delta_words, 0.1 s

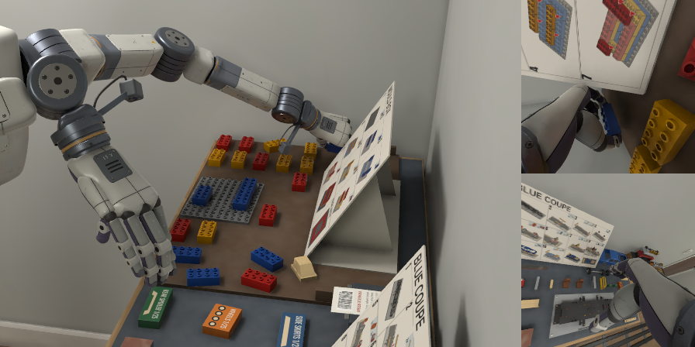R -146 519 796, 0 100 0, 77 0 -63, 96, tips 15 -12 123, 21 106 124, 4 106 125, -13 107 122, -28 104 102. L 228 833 1787, 28 70 65, -92 -1 40, 39, tips 14 -10 124, 15 -82 125, 6 -45 63, -10 -42 56, -22 -42 51. Base. Camera 1742, 1 45 89, 100 -2 0

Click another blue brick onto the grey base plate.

R left 1 up 1 L left 30 up 4 near 31 tipnear 1 ccw 6 close 15t501480498i501519498m500500501r499499499l501501500 B500500500
